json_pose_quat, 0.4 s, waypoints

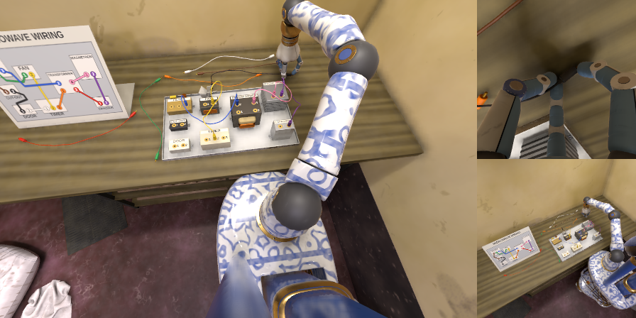R 646 -142 867, 1 -12 -99, -83 -55 6, 20, tips 0 -9 147, 33 19 147, -7 4 147. Base. Head -7 66. Camera -1 144 1455, 41 -5 -91, -12 -99 0
{"arm": {"position": [0.646, -0.142, 0.867], "rotation": [0.051, 0.880, -0.471, 0.035], "gripper": 0.020, "thumb": [0.000, -0.009, 0.147], "index": [0.033, 0.019, 0.147], "middle": [-0.007, 0.004, 0.147]}, "base": [0.000, 0.000, 0.000], "head": [-0.120, 1.149]}

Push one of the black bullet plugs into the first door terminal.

{"arm": {"position": [0.646, -0.140, 0.876], "rotation": [0.161, 0.865, -0.463, 0.106], "gripper": 0.021, "thumb": [0.000, -0.008, 0.147], "index": [0.035, 0.020, 0.146], "middle": [-0.006, 0.004, 0.147]}}
